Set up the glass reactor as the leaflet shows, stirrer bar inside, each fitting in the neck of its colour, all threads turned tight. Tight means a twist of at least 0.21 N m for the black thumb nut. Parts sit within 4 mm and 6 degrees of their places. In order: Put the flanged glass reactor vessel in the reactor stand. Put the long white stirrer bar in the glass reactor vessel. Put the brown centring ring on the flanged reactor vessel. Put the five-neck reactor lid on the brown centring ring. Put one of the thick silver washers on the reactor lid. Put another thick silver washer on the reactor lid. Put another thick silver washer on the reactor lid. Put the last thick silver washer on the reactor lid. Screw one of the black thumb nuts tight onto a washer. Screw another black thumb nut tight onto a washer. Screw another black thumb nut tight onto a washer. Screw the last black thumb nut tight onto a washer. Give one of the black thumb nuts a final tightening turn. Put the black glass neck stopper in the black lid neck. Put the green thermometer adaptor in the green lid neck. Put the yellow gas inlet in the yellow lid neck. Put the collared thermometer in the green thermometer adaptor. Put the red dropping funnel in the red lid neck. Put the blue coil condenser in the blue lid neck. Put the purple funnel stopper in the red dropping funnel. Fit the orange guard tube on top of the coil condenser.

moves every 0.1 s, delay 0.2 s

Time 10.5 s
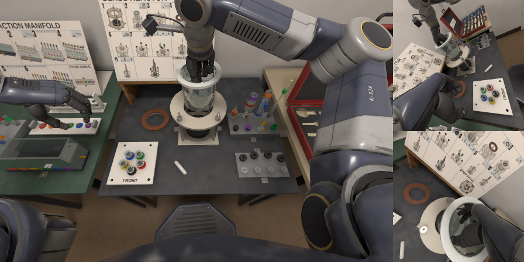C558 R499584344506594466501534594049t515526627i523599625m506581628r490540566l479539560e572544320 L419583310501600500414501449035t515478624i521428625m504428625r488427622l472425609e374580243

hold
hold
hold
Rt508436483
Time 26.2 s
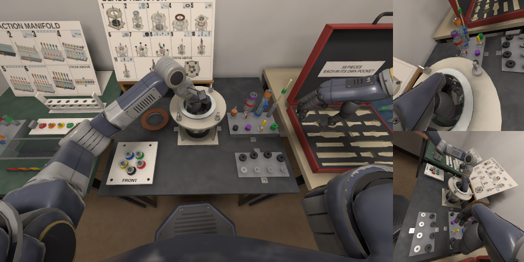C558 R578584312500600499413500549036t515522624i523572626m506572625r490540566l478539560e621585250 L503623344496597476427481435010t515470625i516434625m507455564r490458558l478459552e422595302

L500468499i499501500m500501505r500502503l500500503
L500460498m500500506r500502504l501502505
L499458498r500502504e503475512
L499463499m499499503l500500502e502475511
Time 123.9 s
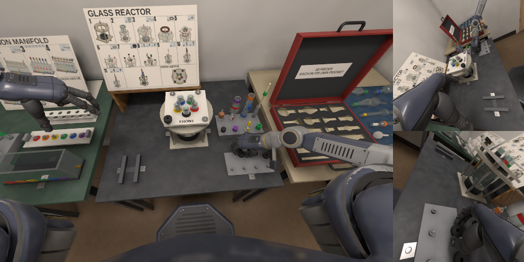C558 R549657320500600500410500543027t515525624i523568625m506568625r490541566l479539559e623567266 L419581311500600500414500449096t515511623i524395624m506395625r490460566l478461559e373577244

Ri500495500m500495500
Rt500501500i500499500m500499500
Rt501508498i500498499m500498498r500500498l500500499
Rt501513496i499495498m500496497r500500497l500500497
Rt501515496i499494498m500494497l501500497
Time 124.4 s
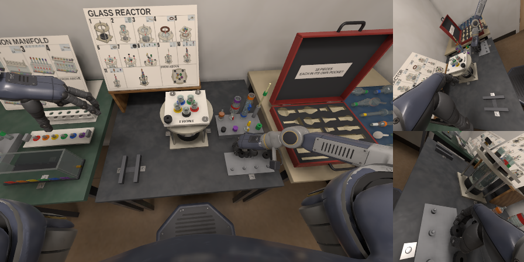C558 R549657320500600500410500543024t515525624i524565626m506565626r490540566l479539559e623567266 L419581311500600500414500449096t515511623i524395624m506395625r490460566l478461559e373577244

R500498499i499492498r500500497
R500492499500499501500r500500497l501501498
R499483500500498501500l501500498e501491499
R494470502501494500500r500500497l500500498e500483505
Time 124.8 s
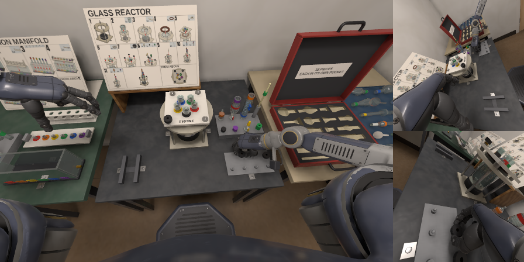C558 R549657320500600500410500543022t515528624i524565625m506565625r490540563l479539557e623567266 L419581311500600500414500449096t515511623i524395624m506395625r490460566l478461559e373577244

R488457504500490500500r500500497l500500498e499480509
R481451507500486500500e497481517
R475449509500483500500m500494498r500501497l500501498e493482525 Le500499500
R471450511500481500500e489486532
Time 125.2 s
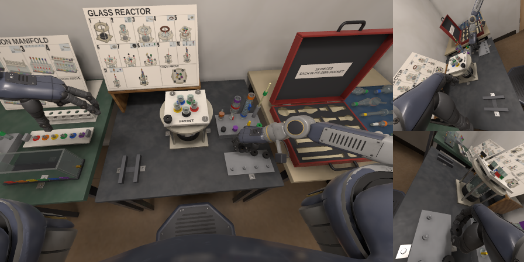C558 R547643321500600500406500535022t515528624i524565625m506564625r490540560l479540554e624560267 L419581311500600500414500449096t515511623i524395624m506395625r490460566l478461559e373576244

R468452512500480500500e484488538
R465453513500479500500t502513497r500501499l500501499e479488543
R464456514500480500500e475489544
R464461514499482500500e472491542
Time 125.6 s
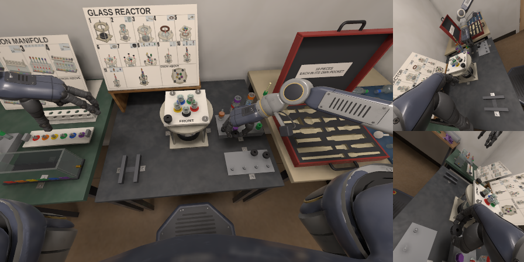C558 R532619327500600501400500503022t515528624i524565625m506564625r490541557l479541552e616551285 L419581311500600500414500449096t515511623i524395624m506395625r490460566l478461559e373576244

R466467513499485500500r499501499e468491539
R469476511500488500500e470493532
R473485509500491501500e475498525
R480497507500494501500e480503519
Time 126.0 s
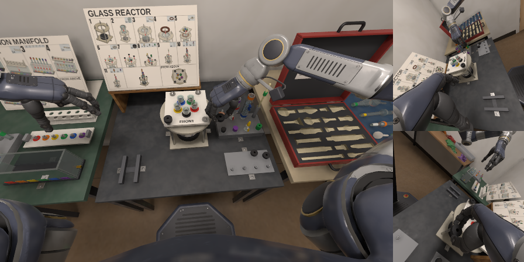C558 R516603333500600500403500476022t515528624i524565625m506564625r490542556l478542551e603547302 L419581311500600500414500449096t515511623i524395624m506395625r490460566l478461559e373577243

R487508505501496500500e486506513
R493511503501497500500e491505508
R498508500e496505504
R501504499500499500500
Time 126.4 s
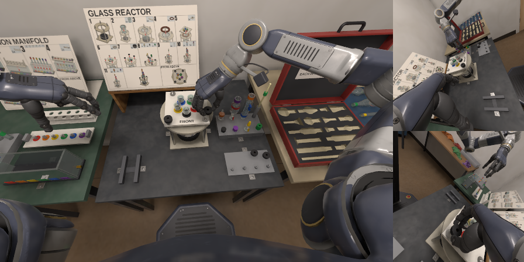C558 R508602336500600500405500468022t515528624i524565625m506564625r490542556l478542551e598549307 L419581311500600500414500449096t515511623i524395624m506395625r490460566l478461559e373577243

hold
hold
hold
Re500509501
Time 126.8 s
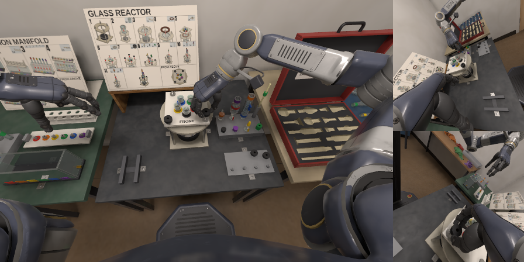C558 R508605336500600500406500466022t515528624i524565625m506564625r490542556l478542551e596550308 L419582311500600500414500449096t515511623i524395624m506395625r490460566l478461559e373577243

R500500499e500522502
Re499533502 Le500500501
Re497538502
Re495537501
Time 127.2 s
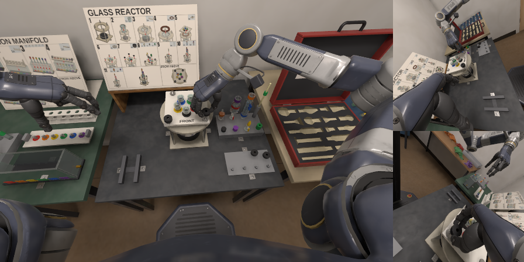C558 R508604336500600500406500466022t515528624i524565625m506564625r490542556l478542551e597558309 L419581311500600500414500449096t515511623i524395624m506395625r490460566l478461559e373577243

Re492535501
Re489534501
R501501499e491525500
R501503499e496510500
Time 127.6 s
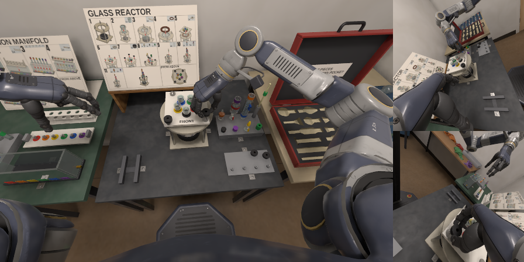C558 R508604336500600500406500466022t515528624i524565625m506564625r490542556l478542551e593575309 L419581311500600500414500449096t515511623i524395624m506395625r490460566l478461559e373577243

R500504499
R500504499
R501506499
R501508499
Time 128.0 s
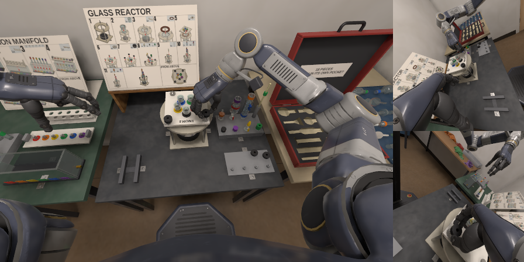C558 R508606336500600500406500466022t515528624i524565625m506564625r490542556l478542551e592577309 L419581311500600500414500449096t515511623i524395624m506395625r490460566l478461559e373577243

R501508499
R500507499500501500500
R500504499500514500500
R501502499500530500500e518503485
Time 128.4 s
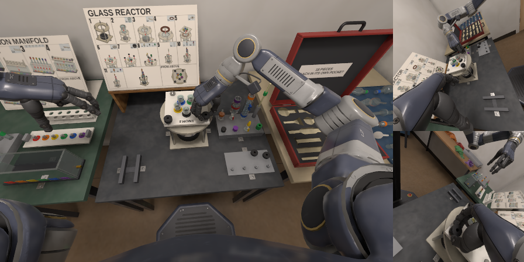C558 R508610336500600500406500467022t515528624i524565625m506564625r490542556l478542551e592580308 L419581311500600500414500449096t515511623i524395624m506395625r490460566l478461559e373577243

R501502499501538500500t503514497m500496499r500501500
R501502499501539500500
R501501499500526501500
R501501499500510501500e505498496
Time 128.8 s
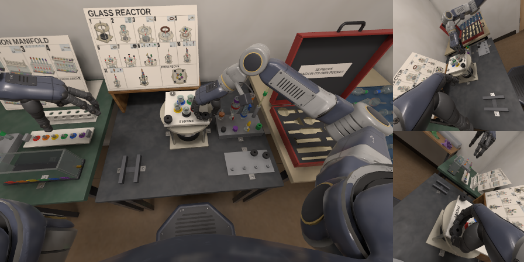C558 R508610337500600501402500518022t515528624i524564625m506564625r490543556l478542551e600580302 L419581311500600500414500449096t515511623i524395624m506395625r490460566l478461559e373577244

hold
hold
R502502499t503511497i499493498
R504502498500500501500t501505499i499497499m500498499
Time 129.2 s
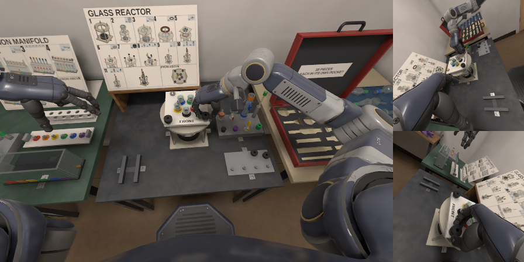C558 R508610337500600501404499526022t515528624i524565625m506564625r490543556l478542551e601580301 L419581311500600500414500449096t515511623i524395624m506395625r490460566l478461559e373577244

R506502498500500502500t500499500i500501500m500501500
R507502497501500503500t500497500i500501500m500501500
R508502497t500496500i500501500m500502500
R509502497500500502500t500495500i500502499m500502499
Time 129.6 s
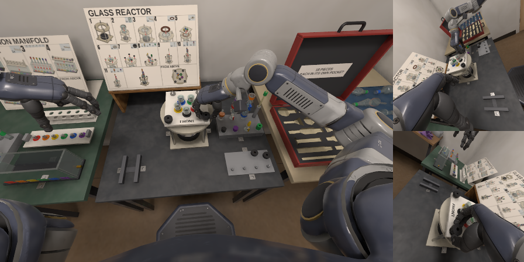C558 R509610336497600501404497526024t515528624i524568626m507567625r490543556l478542551e603581299 L419581311500600500414500449096t515511623i524395624m506395625r490460566l478461559e374577243

R509502497500500502500t500490500i499508499m500508499r500499502l500498502
R508502498t500487500i499513499m500513499r500498506l500499503
R508502502500500500500i498512499m500512499r500499505l501498506
R508501507i498508499m500509499r500499503
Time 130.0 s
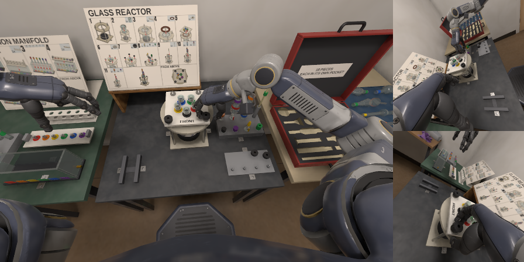C558 R511610336493600502404493526042t515520624i525577625m506576625r490542557l478541552e605584295 L419581311500600500414500449096t515511623i524395624m506395625r490460566l478461559e373577243

R510500510i499500500m500501500r500500502l500500503
R514499509i500496501m500497501r500500502l500500502
R517499504i501494501r500500502l500500502
R518500498i501493500r500500502
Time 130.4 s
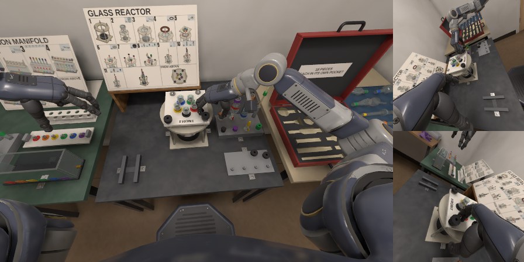C558 R516611340493600502404493526060t515512624i523588625m507585625r490541563l478540558e606585293 L419581311500600500414500449096t515511623i524395624m506395625r490460566l478461559e373577243

R517500489500500500500i501491500m500499500r500500502e510501485
R513500481i501490500e511501483
R503500473i502493501r500499501e508503486
R494500472r500499501e504504491
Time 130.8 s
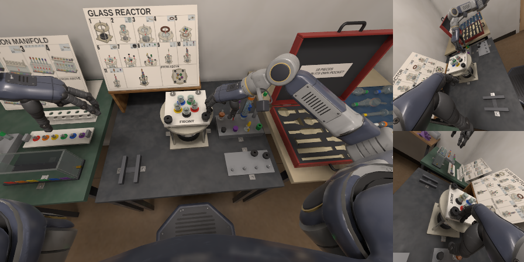C558 R522611337493600502404493527055t515512624i523580625m506583625r490541565l478539559e610586286 L419582310500600500414500449096t515511623i524395624m506395625r490460566l478461559e373577243

R487500478i500502500e500501500
R480502484i500504499e496499509
R478503495m502507501
R480503504i500502500m501511502
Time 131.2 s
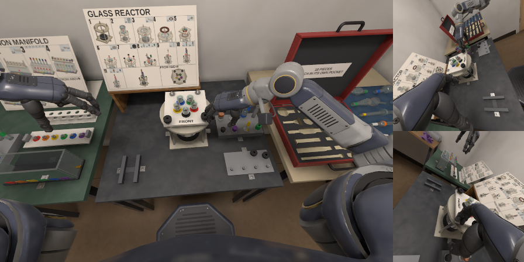C558 R519610329492600503404492528050t515512624i524579626m505575624r490540566l478539559e610586284 L419581311500600500414500449096t515511623i524395624m506395625r490460566l478461559e372577244

R485502514m500513502
R492501519m499511501
R500500522
R505500520m498500500
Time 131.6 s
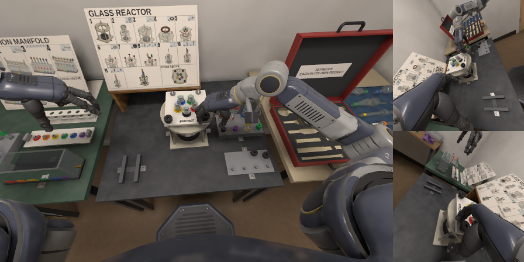C558 R512611332493600502404493526058t515512624i524582625m508587626r490540566l478539559e606585293 L419582311500600500414500449096t515511623i524395624m506395625r490460566l478461559e373577244

R510499515m499496500
R515499510i499498500m500495500
R518500505m500495500e508499491
R520500499i498493500
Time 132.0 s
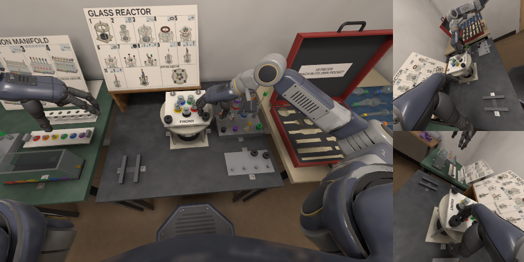C558 R514611339493600502404493526060t515512624i525587625m506586626r490540566l478539559e605585294 L419581311500600500414500449096t515511623i524395624m506395625r490460566l478461559e373577243

R518500489i499491500
R513500481i500490500
R504500474i501493500
R494500472i502498500
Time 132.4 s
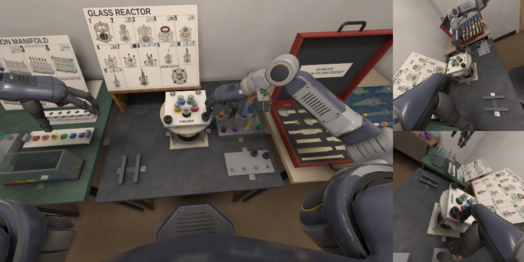C558 R522611338493600502404493527055t515512624i522582625m506582626r490540566l478539559e609585288 L419581310500600500414500449096t515511623i524395624m506395625r490460566l478461559e373577243

R487500478i501503500
R480501484i501504500m502505500e496497509
R477502494m502511501e492495517
R479503503m502515502
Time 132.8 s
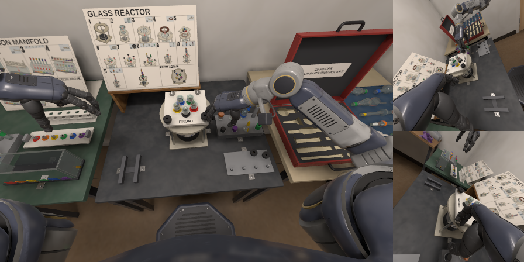C558 R519611329493600503404492528049t515512624i524579625m505572624r490540566l478539559e610587284 L419581311500600500414500449096t515511623i524395624m506395625r490460566l478461559e372577244

R485503513i500501500m501517502
R491502519m500513501
R499500522m499507501
R505499520m499500500
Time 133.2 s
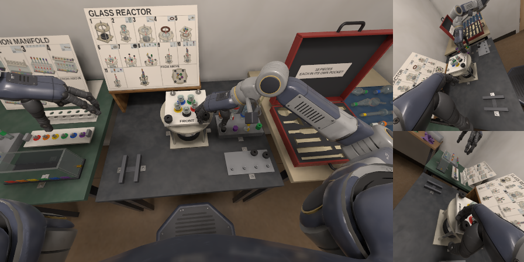C558 R512611332493600502404493526058t515512624i524582625m508588625r490540566l478539559e606586293 L419581311500600500414500449096t515511623i524395624m506395625r490460566l478461559e373577244

R511499515m499494500
R515499510m499493500
R518500504i499495500e507499491
R519500498i499492500e509500488
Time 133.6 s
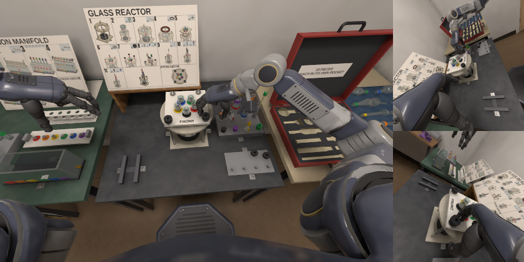C558 R515611340493600502404493526060t515512624i525588625m507585625r490540566l478539559e606586293 L419581311500600500414500449096t515511623i524395624m506395625r490460566l478461559e373577243

R517500489i499490500e510502485
R513500481i500490500
R504500474i502494500
R494500472i502499500
